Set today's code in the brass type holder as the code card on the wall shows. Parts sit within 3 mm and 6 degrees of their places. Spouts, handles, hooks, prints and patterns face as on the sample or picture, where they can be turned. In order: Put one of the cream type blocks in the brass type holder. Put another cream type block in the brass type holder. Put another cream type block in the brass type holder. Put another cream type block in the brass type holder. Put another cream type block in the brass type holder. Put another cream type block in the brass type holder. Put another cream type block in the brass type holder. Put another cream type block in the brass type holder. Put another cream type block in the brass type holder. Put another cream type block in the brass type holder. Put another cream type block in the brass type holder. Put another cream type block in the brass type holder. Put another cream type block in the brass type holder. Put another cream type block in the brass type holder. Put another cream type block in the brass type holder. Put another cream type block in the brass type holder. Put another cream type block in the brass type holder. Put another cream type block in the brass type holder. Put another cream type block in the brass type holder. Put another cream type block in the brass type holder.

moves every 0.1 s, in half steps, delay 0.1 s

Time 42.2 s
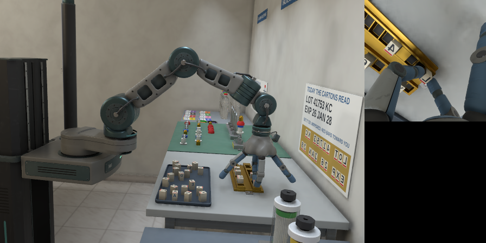C512 R566602514500600500495500400013t500485657i619500643m500517657r384500644e500507518

Rt500501500i501500499
R500498500m500499500
Rt500499500i499500500m500501500
R500494500t500497500i499500500m500503500
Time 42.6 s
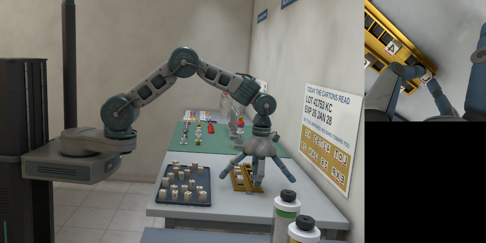C512 R566602514500600500495500400014t500484658i619500643m500517658r384500644e500507518

R500478500t500496500m500504500
R497460499t500499500i501500500m500500499
R478462491500504500500t500496500i503500498m500504500r496500497
R455476478501510502500t500496500i503500498m500503500r495500496
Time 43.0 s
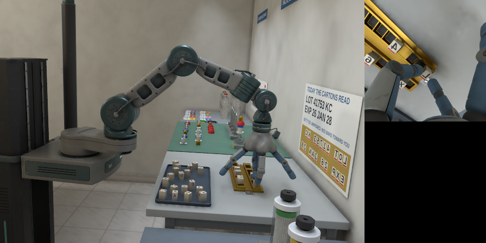C512 R566598514500600500495500400020t500481658i618500643m500520658r384500644e499506518

R422490461501518502500i504500497r495500496
R399496451499524503500i503500497r496500497
R385498446499526503500r497500498e418454463
R384500444501528502500r497500498e417460464
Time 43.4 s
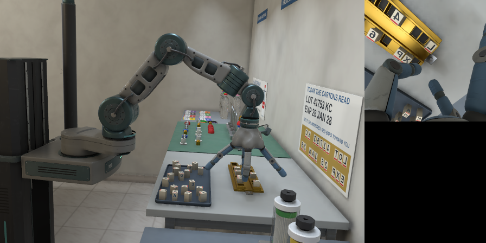C512 R551595506500600500483500401026t500477658i622500640m500522658r379500640e488496514

R383504443502528504500i501500499e418464467
R382504445502526504500
R383506447502526504500
R390508446502526504500
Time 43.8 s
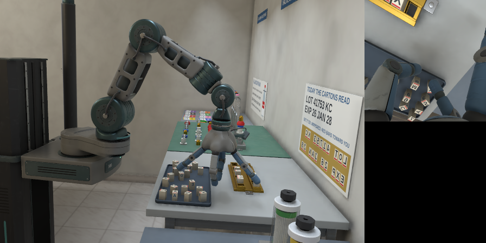C512 R527595495499600501464500407027t500477658i624500639m500523658r376500638e470489507

R417510459500520504500
R447512475499512503500
R475508490
R491502496501502502500
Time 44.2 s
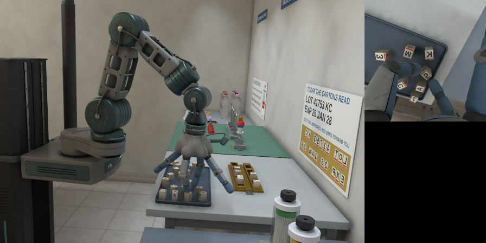C512 R509597486498600501451500413027t500477658i624500639m500523658r376500638e458486504

hold
hold
hold
hold
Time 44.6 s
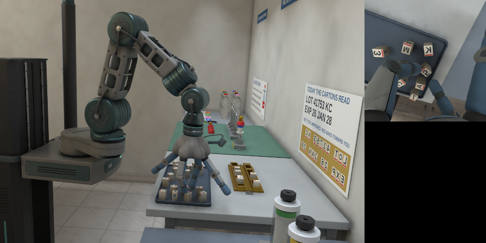C512 R507598486497600502450500414027t500477658i624500639m500523658r376500638e458486503

R500512500500502500500
R500524500500504500500
R500526500
R500522500t500506500m500495500
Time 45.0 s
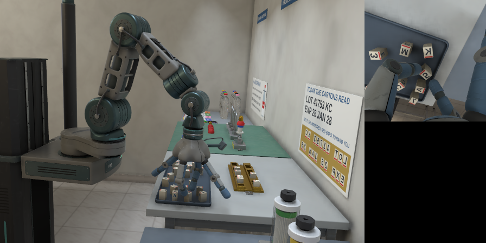C512 R507601486497600502448500414027t500477658i624500638m500523658r376500638e459486503

R500514500
R500508500t500506500m500495500
Rt500506500m500494500
R500498500t500503498m500497498r501500501
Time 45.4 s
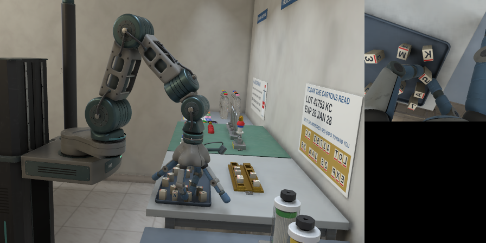C512 R508603486497600502448500414018t500482658i624500638m500519658r376500638e462487502

R500488500t500502498i498500501m500497498r502500502
R500476500i498500502r503500503
R500458500i496500503
R502448504500498500500i495500504r502500502
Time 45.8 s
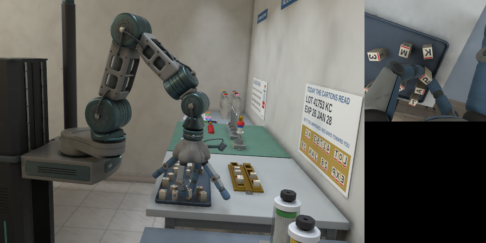C512 R507600486497600502448500414017t500483657i622500640m500519658r378500640e460486503

R515454517500486500500
R533468535500468500500
R559486558498446501500
R576496574498428501500
